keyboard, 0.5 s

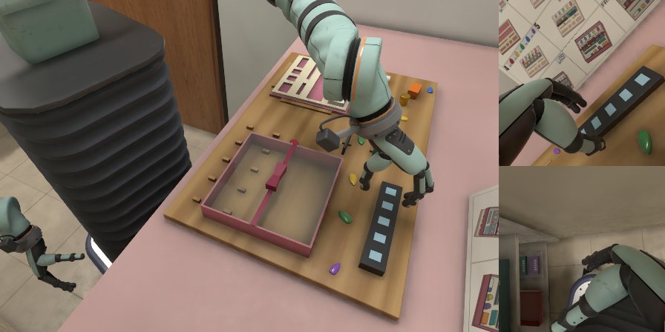R -427 704 311, 88 47 -3, -44 80 -40, 81, tips 13 -10 103, 18 89 104, 3 90 105. L 201 385 293, -1 100 1, -90 -1 44, 49, tips 13 -9 105, 18 -70 105, 3 -70 105. Base. Camera 1255, -2 74 67, 100 2 0

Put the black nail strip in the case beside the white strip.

L> a2 f7 s25
